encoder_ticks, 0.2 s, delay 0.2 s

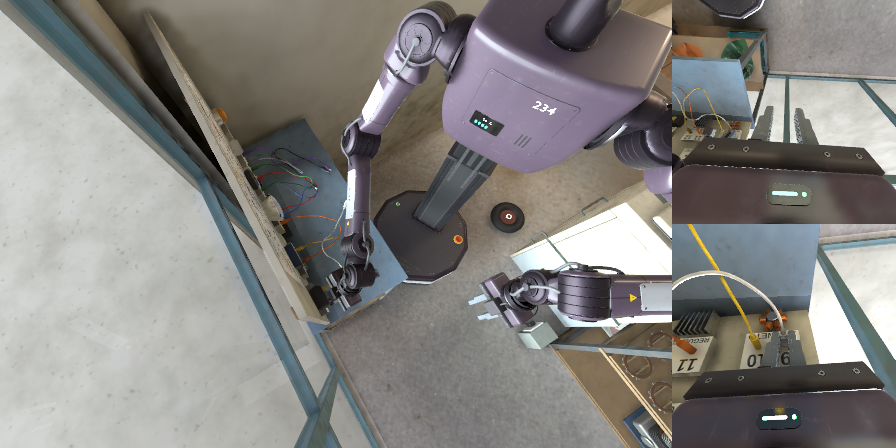R joints 24 15 -43 71 -6 -69 72, 586 -138 110, 40 -20 -89, 44 90 0, 11. L joints 63 66 -77 127 -70 -24 115, 406 199 284, 26 -14 -96, 48 88 0, 30. Torso joints 935. Base. Camera 632 -44 1125, -24 -21 -95, -56 83 -4
2322,2216,1561,2857,1978,1267,2868,11,2762,2800,1171,3491,1246,1775,3354,30,935,0,0,2048

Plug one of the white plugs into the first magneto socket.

2339,2207,1574,2822,1974,1286,2861,0,2763,2793,1171,3484,1244,1776,3354,30,935,0,0,2048
